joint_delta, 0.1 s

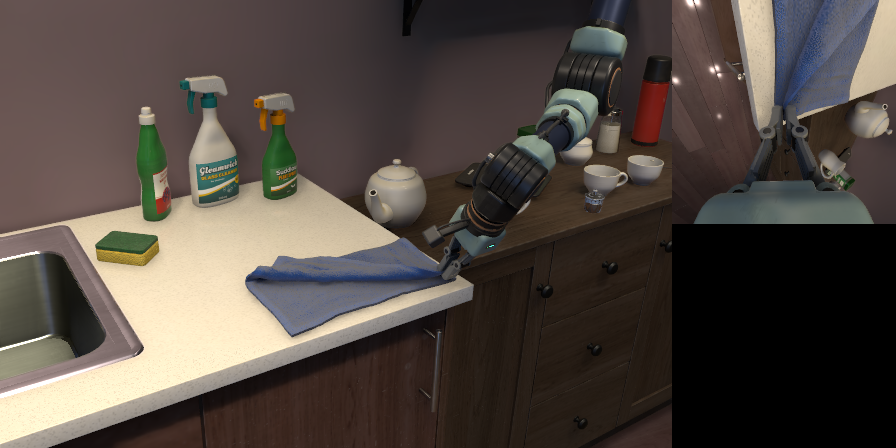R joints -24 22 61 -28 -94 22, 426 67 941, 2 -50 -87, 3 -86 50, 3. Torso joints 491. Base. Camera 1126 850 1496, -47 -78 -42, -85 52 0

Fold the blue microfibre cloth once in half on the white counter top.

R501498504501500498503
